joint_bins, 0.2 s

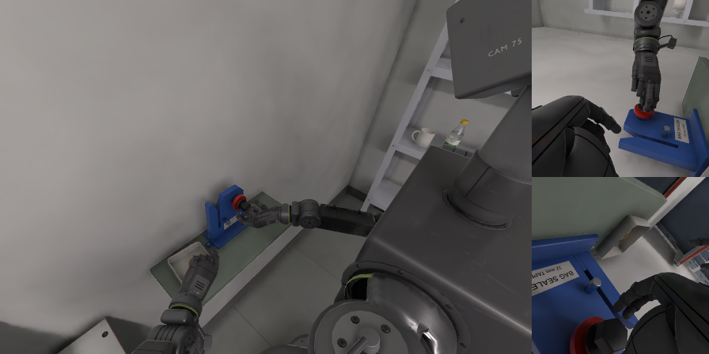R joints -3 27 -30 115 18 -17 -101, 496 -79 139, 100 1 1, 0 95 -31, 50, tips 12 8 104, 20 70 105, 6 71 105, -8 34 55, -18 33 50. L joints 73 67 -124 117 -109 -34 132, 427 143 145, 70 -42 -58, 0 81 -58, 44, tips 13 0 105, 13 -78 106, 5 -37 62, -9 -34 56, -18 -33 50. Torso joints 793. Base. Camera 115 325 715, 48 -62 -62, -75 -66 7

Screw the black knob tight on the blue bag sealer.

140 118 116 140 85 55 96 160 128 128 128 128 128 128 128 128 128 128 128 128 128 128 128 128 128 128 128 128 128 128 140 128 128 128 128 128 128 128 128 128 128 128 128 128 128 128 128 128 128 128
